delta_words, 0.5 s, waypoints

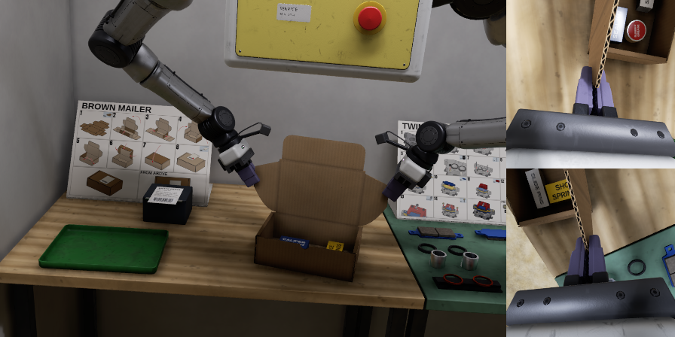R 368 484 1262, -44 88 15, 32 -1 95, 3. L 29 506 1360, 58 80 -15, -26 1 -96, 3. Base. Camera 664, 2 33 94, 100 -6 0

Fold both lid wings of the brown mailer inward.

R left 5 down 2 near 14 tipaway 5 cw 5 tipright 1 open 1 L left 3 down 2 near 13 tipaway 4 ccw 6 tipright 1 open 1 B500500500
